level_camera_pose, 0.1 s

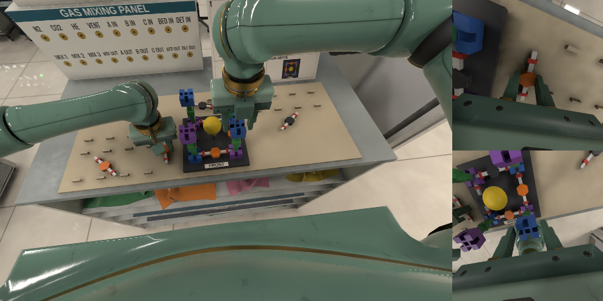R 28 339 253, 0 100 1, 99 0 11, 48. L -193 487 271, 0 100 0, -97 0 -23, 28. Base. Camera 1389, 0 88 48, 100 0 0
R507585313500600501599500511048 L452622318500600500403500477028 B500500500

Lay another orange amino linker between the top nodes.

R506578316500600500600500501048 L452622318500600500403500477000
